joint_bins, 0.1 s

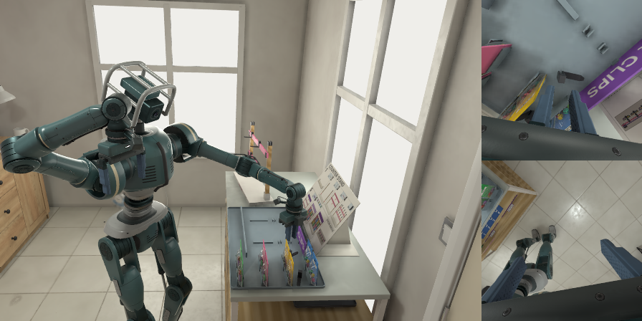R joints 166 57 -128 97 -50 115 -145, 333 -338 509, 1 0 -100, 0 -100 0, 110. L joints 71 22 -64 49 65 -91 -2, 616 234 107, 0 0 -100, 41 91 0, 23. Torso joints 489. Base. Camera 1034 -897 933, -47 79 -38, 85 52 3

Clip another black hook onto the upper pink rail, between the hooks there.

128 128 128 128 128 128 128 255 127 127 128 127 128 129 127 53 128 128 128 128
